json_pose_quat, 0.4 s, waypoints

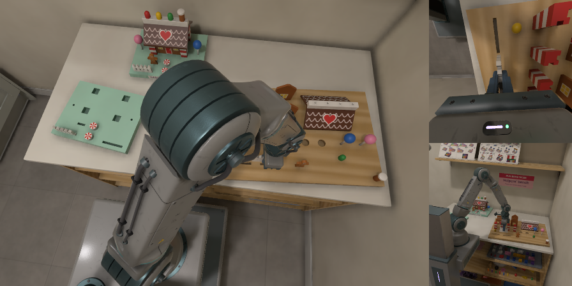R 369 -289 83, -1 0 -100, 100 7 -1, 8. Base. Camera 144 -149 797, 34 5 -94, 13 -99 0
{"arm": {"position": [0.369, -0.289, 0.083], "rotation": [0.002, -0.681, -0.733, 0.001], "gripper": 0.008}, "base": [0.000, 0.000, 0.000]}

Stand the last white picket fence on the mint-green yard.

{"arm": {"position": [0.368, -0.137, 0.087], "rotation": [0.002, -0.702, -0.712, 0.003], "gripper": 0.000}}
